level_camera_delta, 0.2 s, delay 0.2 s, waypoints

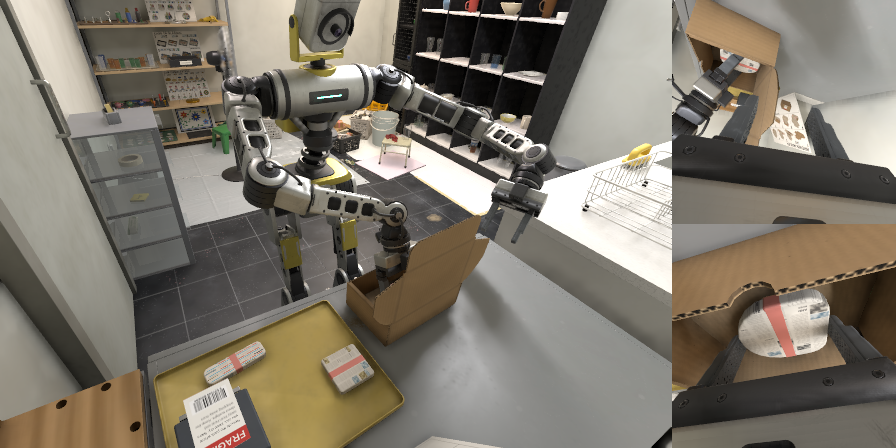R 184 609 578, 23 91 -35, 83 0 55, 97. L 403 468 650, -50 64 -58, 76 0 -65, 60. Base. Camera 1451, 1 57 82, 100 -2 0

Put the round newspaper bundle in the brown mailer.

R500523499500500500513 L500500501500499500500 B501500500
